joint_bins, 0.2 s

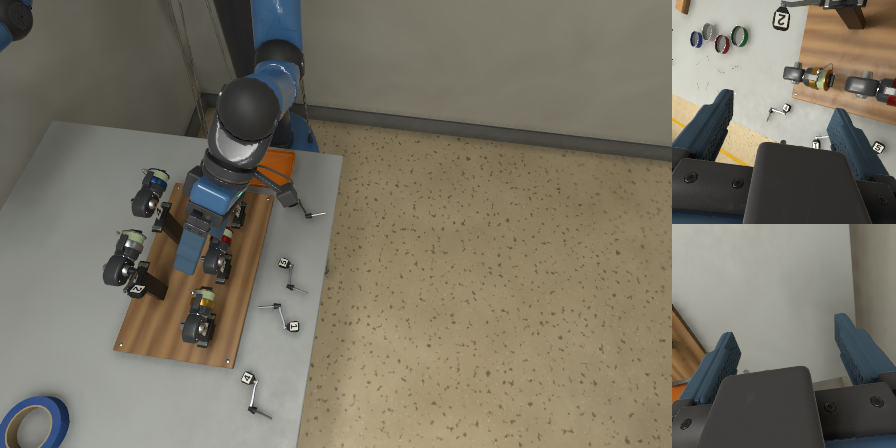R joints 0 49 65 0 -114 0, 682 -215 234, 0 0 -100, 0 -100 0, 94. L joints 15 30 100 25 -94 -95, 679 275 285, 61 -28 -74, -79 -9 -61, 94. Torso joints 730. Camera 832 519 813, -41 -10 -91, -25 97 1

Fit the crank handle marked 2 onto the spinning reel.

128 128 129 128 128 128 255 130 128 130 129 126 127 255 128
